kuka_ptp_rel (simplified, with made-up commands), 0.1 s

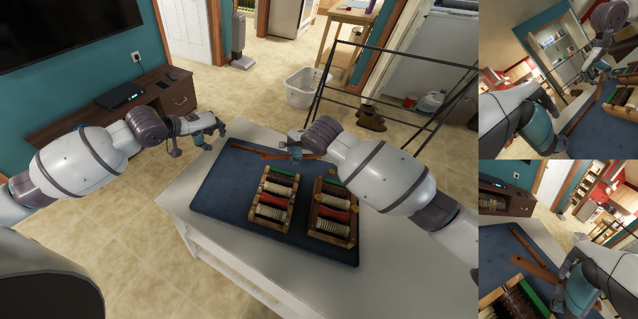R joints 73 29 -70 101 33 -70 48, 729 28 876, 1 -1 -100, 94 34 0, 4, tips 24 41 133, 27 74 136, 8 56 79. L joints 20 58 -10 124 47 -42 13, 633 298 962, 35 -15 -92, -83 40 -38, 26, tips 21 -26 154, 22 -90 155, 9 -54 93. Torso joints 506. Camera 170 27 1473, 61 23 -76, 36 -93 0

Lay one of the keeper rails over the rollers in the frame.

R: PTP_REL {A1 0.17, A2 1.59, A3 -0.51, A4 1.13, A5 3.13, A6 2.59, A7 -5.15}
R: GRIP(0.0)
